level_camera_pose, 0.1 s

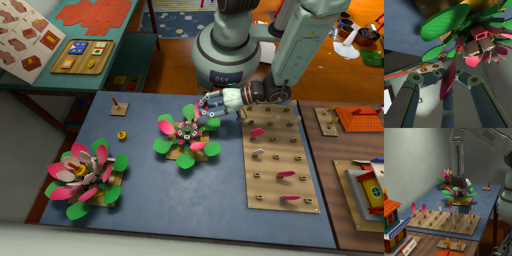R 30 534 396, -88 47 5, -40 -68 -62, 1, tips 0 -12 146, 5 4 146, -6 4 146. Base. Camera 652, -1 86 51, 100 1 0
R508633349412547505460432438001t500500500i500500500m500500500 B500500500

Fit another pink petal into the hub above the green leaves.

R508634348414550504459433438000t500508496i489493493m509494494
